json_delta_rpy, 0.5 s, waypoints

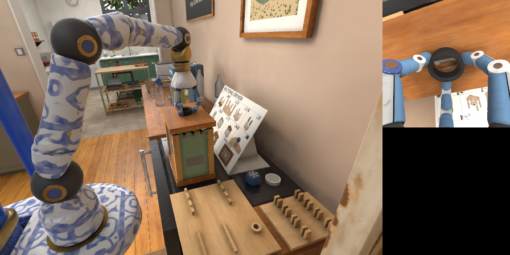R 456 221 271, 1 -1 -100, 72 70 0, 47, tips 0 -34 146, 29 17 146, -24 14 146. Base. Camera 303 -470 539, 21 87 -44, 96 -27 -6

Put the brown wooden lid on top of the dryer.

{"arm": {"position": {"x": 0.3, "y": 1.8, "z": -22.0}, "rotation": {"roll": -0.1, "pitch": 0.0, "yaw": -0.3}, "grip": 0.23, "thumb": {"thumb_x": 0.0, "thumb_y": 24.7, "thumb_z": -10.5}, "index": {"index_x": -31.6, "index_y": -18.7, "index_z": -17.5}, "middle": {"middle_x": 30.9, "middle_y": -17.2, "middle_z": -18.0}}, "base": {"forward": 0.0, "left": -0.1, "turn_left": 0.0}}
